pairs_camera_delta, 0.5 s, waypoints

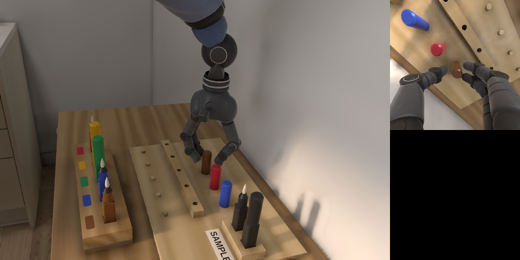R 35 62 845, -6 88 48, -91 -24 33, 33, tips 0 -28 177, 15 27 178, -15 27 178. Camera 517, 6 -88 -47

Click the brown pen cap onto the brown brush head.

position x=+0 y=-1 z=+0 rotation rx=+0.1 ry=-0.1 rz=+0.2 grip=-22 thumb thumb_x=+0 thumb_y=+9 thumb_z=+0 index index_x=+0 index_y=-9 index_z=+0 middle middle_x=+0 middle_y=-9 middle_z=+0
